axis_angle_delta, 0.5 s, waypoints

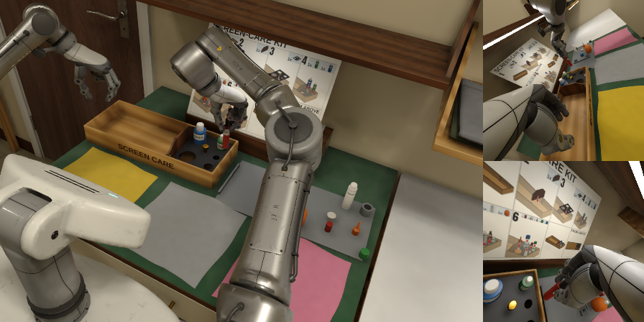R 692 45 174, 0 0 -100, 70 -71 0, 9, tips 16 36 134, 27 62 137, 7 60 135, -12 47 60. L 621 411 190, -1 0 -100, -50 86 0, 35, tips 14 -25 134, 25 -76 135, 7 -76 135, -11 -43 71. Base. Camera -114 -281 800, 72 24 -65, 39 -92 9

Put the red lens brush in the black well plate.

right position: 0.0 2.9 -3.5; rotation: 0.55 -0.81 0.22 0.3; gripper: 0.0; thumb: 0.1 1.4 -0.5; index: -0.3 -1.1 -0.4; middle: 0.0 -0.4 -0.2; ring: 0.0 0.0 0.0
left position: 0.0 0.0 0.0; gripper: 3.5; thumb: 0.0 0.0 0.0; index: 0.0 0.0 0.0; middle: 0.0 0.0 0.0; ring: 0.0 0.0 0.0
base: 0.0 0.0 0.0
